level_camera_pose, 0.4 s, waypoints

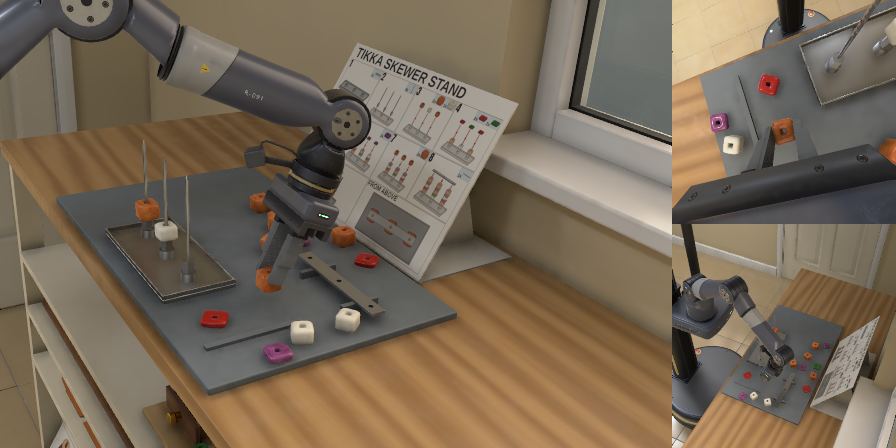R -57 519 971, -36 91 -19, -49 -1 87, 28. Base. Camera 585, 2 42 91, 100 -6 0
R486630493464591481451499587028 B500500500

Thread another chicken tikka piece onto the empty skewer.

R476610500464591481451499587026
